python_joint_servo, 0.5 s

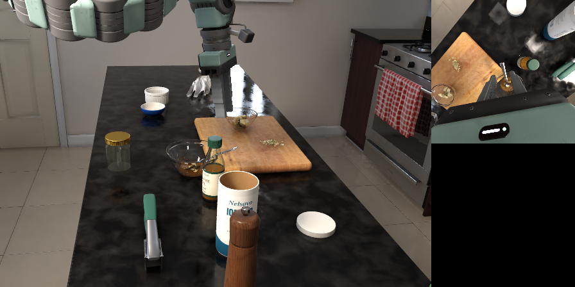R joints -24 4 31 29 61 -37 78, 557 60 1099, 14 -8 -99, -53 -85 0, 36. Torso joints 592. Base. Camera 344 -897 1454, 18 89 -41, 98 -18 4
arm.servo_j([-0.424, 0.073, 0.543, 0.508, 1.058, -0.650, 1.358])
arm.gripper.move(0.036)
torso.move(0.592)
base.move(0.000, 0.000, 0.000)

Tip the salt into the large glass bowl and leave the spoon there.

finish()
